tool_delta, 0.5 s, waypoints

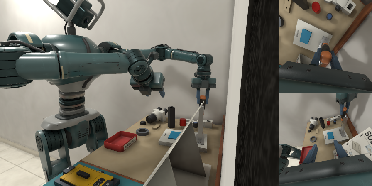R 58 124 650, 33 59 74, 91 -1 -41, 54. L 320 206 838, 0 100 0, 98 0 -17, 29. Base. Camera 418, 0 18 98, 100 2 0

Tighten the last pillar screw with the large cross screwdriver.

R500500500 L500500509500500467473 B500500500
